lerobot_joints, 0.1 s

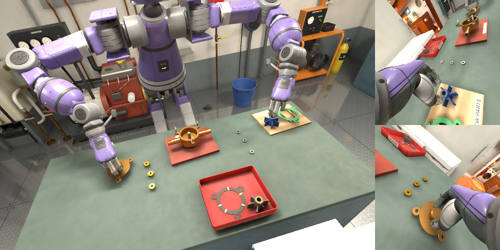R joints 112 80 -120 123 -146 38 -117, 433 -294 42, 0 1 -100, 99 17 0, 30, tips 14 24 124, 24 69 125, 6 70 125, -10 43 56. L joints 120 88 -116 104 112 -38 -44, 430 373 86, 0 0 -100, -72 69 0, 32, tips 15 -23 124, 23 -70 125, 6 -70 125, -10 -40 66. Torso joints 433. Base. Camera 952 -94 607, -74 14 -66, 28 95 -12
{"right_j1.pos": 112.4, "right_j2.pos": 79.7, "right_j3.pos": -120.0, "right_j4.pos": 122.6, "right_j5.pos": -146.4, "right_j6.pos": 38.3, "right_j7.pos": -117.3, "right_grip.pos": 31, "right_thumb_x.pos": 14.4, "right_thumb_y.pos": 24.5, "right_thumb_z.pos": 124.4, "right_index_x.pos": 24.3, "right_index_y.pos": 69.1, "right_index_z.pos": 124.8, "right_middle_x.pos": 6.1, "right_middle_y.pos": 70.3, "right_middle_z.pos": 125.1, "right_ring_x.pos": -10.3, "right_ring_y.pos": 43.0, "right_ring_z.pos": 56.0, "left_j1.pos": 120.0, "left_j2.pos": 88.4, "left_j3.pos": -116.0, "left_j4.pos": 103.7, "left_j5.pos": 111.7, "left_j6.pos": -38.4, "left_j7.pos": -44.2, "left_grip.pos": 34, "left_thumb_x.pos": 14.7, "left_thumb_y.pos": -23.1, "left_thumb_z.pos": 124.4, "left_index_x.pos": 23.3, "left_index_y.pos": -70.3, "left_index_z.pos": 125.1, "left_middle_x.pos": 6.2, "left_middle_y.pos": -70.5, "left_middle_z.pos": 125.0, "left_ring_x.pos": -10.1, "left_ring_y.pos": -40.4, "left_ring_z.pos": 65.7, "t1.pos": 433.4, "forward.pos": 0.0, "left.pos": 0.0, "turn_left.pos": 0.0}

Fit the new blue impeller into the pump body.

{"right_j1.pos": 112.6, "right_j2.pos": 79.8, "right_j3.pos": -119.9, "right_j4.pos": 122.7, "right_j5.pos": -146.2, "right_j6.pos": 38.4, "right_j7.pos": -117.5, "right_grip.pos": 16, "right_thumb_x.pos": 16.1, "right_thumb_y.pos": 44.4, "right_thumb_z.pos": 118.5, "right_index_x.pos": 22.1, "right_index_y.pos": 59.5, "right_index_z.pos": 122.3, "right_middle_x.pos": 6.5, "right_middle_y.pos": 60.5, "right_middle_z.pos": 122.0, "right_ring_x.pos": -10.2, "right_ring_y.pos": 42.3, "right_ring_z.pos": 56.6, "left_j1.pos": 118.0, "left_j2.pos": 87.4, "left_j3.pos": -116.8, "left_j4.pos": 102.4, "left_j5.pos": 113.3, "left_j6.pos": -35.8, "left_j7.pos": -46.6, "left_grip.pos": 34, "left_thumb_x.pos": 15.4, "left_thumb_y.pos": -23.2, "left_thumb_z.pos": 123.8, "left_index_x.pos": 23.3, "left_index_y.pos": -70.5, "left_index_z.pos": 125.2, "left_middle_x.pos": 6.2, "left_middle_y.pos": -70.6, "left_middle_z.pos": 124.7, "left_ring_x.pos": -10.1, "left_ring_y.pos": -40.5, "left_ring_z.pos": 65.7, "t1.pos": 433.4, "forward.pos": -0.1, "left.pos": 0.1, "turn_left.pos": 0.0}
